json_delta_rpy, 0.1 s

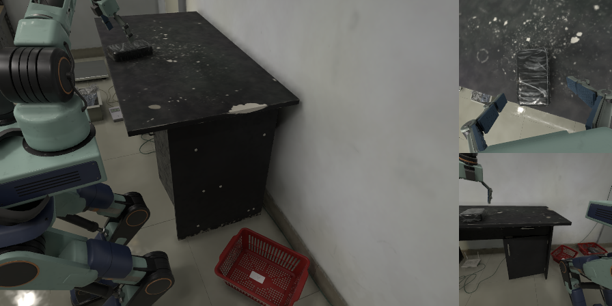R 314 718 825, 32 25 -91, 38 -92 -12, 138. Camera 95 -671 1283, 38 68 -63, 89 -46 5

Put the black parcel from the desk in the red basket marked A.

{}
